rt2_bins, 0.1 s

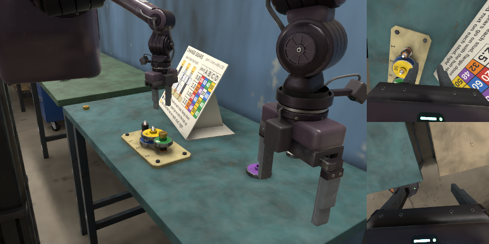R 330 -437 1091, 0 0 -100, 0 -100 0, 110. L 388 291 985, 0 0 -100, 94 35 0, 44. Base. Camera 32 -748 1362, 36 85 -38, 92 -39 0

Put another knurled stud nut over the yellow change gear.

0 128 128 128 128 128 128 0 136 149 129 129 127 139 154 128 128 128
